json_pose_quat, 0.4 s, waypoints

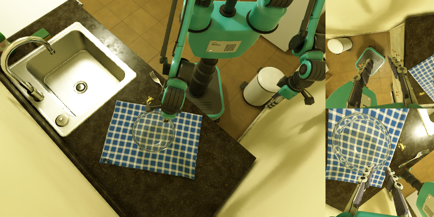R 546 -342 337, -13 -3 -99, -98 12 13, 34. L 499 128 379, 0 0 -100, 77 -64 0, 50. Camera 857 -402 1220, -36 5 -93, 2 100 4
{"right": {"position": [0.546, -0.342, 0.337], "rotation": [0.059, 0.662, -0.746, -0.032], "gripper": 0.034}, "left": {"position": [0.499, 0.128, 0.379], "rotation": [0.000, 0.904, 0.427, 0.000], "gripper": 0.050}}

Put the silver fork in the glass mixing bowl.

{"right": {"position": [0.415, -0.344, 0.335], "rotation": [0.026, 0.455, -0.890, -0.017], "gripper": 0.031}, "left": {"rotation": [0.002, 0.904, 0.428, 0.001]}}
